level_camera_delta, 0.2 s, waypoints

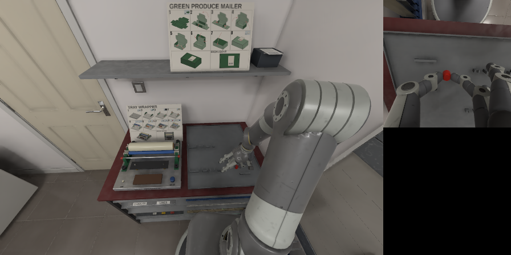R 286 731 413, -3 100 0, -100 -3 -4, 15, tips 0 -21 175, 30 98 176, 0 17 176, -30 99 175. Base. Camera 816, 0 69 72, 100 0 0

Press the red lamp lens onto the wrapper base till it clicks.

R452483495499500500485t500521491i500499500m500468484r500497501 B500500500
